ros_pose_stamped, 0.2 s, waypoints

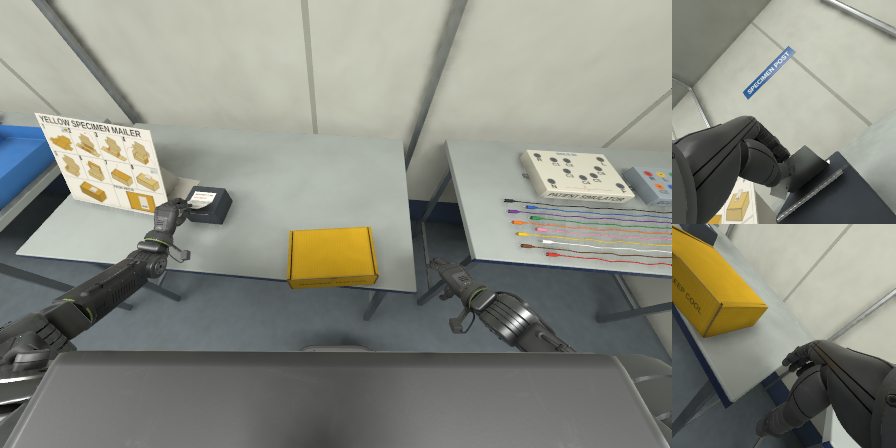R 324 -268 871, 20 6 -98, 94 27 21, 72, tips 12 -3 104, 18 82 105, 3 82 105, -11 82 103, -23 83 88. L 550 464 897, 83 -9 -55, -54 6 -84, 0, tips 12 -35 103, 15 -42 105, 4 -44 104, -10 -40 101, -23 -40 92. Base. Head 0 57. Camera 121 1 1476, 54 0 -84, 0 -100 0
right_pose: {position: {x: 0.3243, y: -0.2675, z: 0.8714}, orientation: {x: 0.599, y: 0.794, z: 0.084, w: 0.063}}
right_gripper: {position: 0.0724}
right_thumb: {thumb_x: 0.0124, thumb_y: -0.0030, thumb_z: 0.1045}
right_index: {index_x: 0.0182, index_y: 0.0819, index_z: 0.1050}
right_middle: {middle_x: 0.0034, middle_y: 0.0820, middle_z: 0.1054}
right_ring: {ring_x: -0.0106, ring_y: 0.0822, ring_z: 0.1026}
right_little: {little_x: -0.0234, little_y: 0.0829, little_z: 0.0885}
left_pose: {position: {x: 0.5500, y: 0.4644, z: 0.8969}, orientation: {x: -0.588, y: 0.653, z: -0.354, w: 0.319}}
left_gripper: {position: 0.0000}
left_thumb: {thumb_x: 0.0122, thumb_y: -0.0345, thumb_z: 0.1034}
left_index: {index_x: 0.0155, index_y: -0.0423, index_z: 0.1053}
left_middle: {middle_x: 0.0037, middle_y: -0.0437, middle_z: 0.1039}
left_ring: {ring_x: -0.0100, ring_y: -0.0402, ring_z: 0.1015}
left_little: {little_x: -0.0230, little_y: -0.0403, little_z: 0.0918}
base: {forward: 0.0000, left: 0.0000, turn_left: 0.000}
head: {pan: 0.005, tilt: 1.003}

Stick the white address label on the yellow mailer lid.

right_pose: {position: {x: 0.3242, y: -0.2677, z: 0.8714}, orientation: {x: 0.599, y: 0.793, z: 0.084, w: 0.063}}
right_thumb: {thumb_x: 0.0124, thumb_y: -0.0029, thumb_z: 0.1044}
right_middle: {middle_x: 0.0030, middle_y: 0.0817, middle_z: 0.1054}
right_ring: {ring_x: -0.0105, ring_y: 0.0824, ring_z: 0.1025}
right_little: {little_x: -0.0233, little_y: 0.0830, little_z: 0.0887}
left_pose: {position: {x: 0.5560, y: 0.4638, z: 0.9134}, orientation: {x: -0.588, y: 0.654, z: -0.354, w: 0.319}}
left_thumb: {thumb_x: 0.0147, thumb_y: -0.0489, thumb_z: 0.0974}
left_index: {index_x: 0.0163, index_y: -0.0311, index_z: 0.1006}
left_middle: {middle_x: 0.0038, middle_y: -0.0410, middle_z: 0.1030}
left_ring: {ring_x: -0.0104, ring_y: -0.0399, ring_z: 0.1008}
left_little: {little_x: -0.0230, little_y: -0.0409, little_z: 0.0917}
